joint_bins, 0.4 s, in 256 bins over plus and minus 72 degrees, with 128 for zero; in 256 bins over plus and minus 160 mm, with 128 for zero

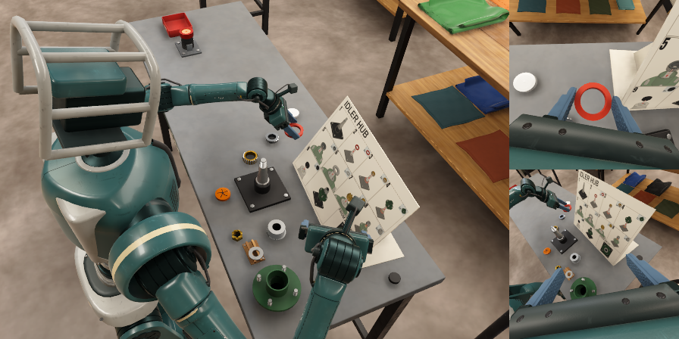R joints 20 56 20 127 -86 97 -9, 392 -292 335, 48 53 -70, 74 -67 0, 110. L joints 50 35 -49 80 -127 60 5, 636 199 95, 54 -27 -80, -45 -89 0, 62. Torso joints 470. Base. Camera -2 -623 1108, 33 55 -77, 87 -49 1

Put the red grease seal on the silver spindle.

128 128 128 128 128 128 128 255 127 137 130 164 128 145 144 122 128 128 128 128
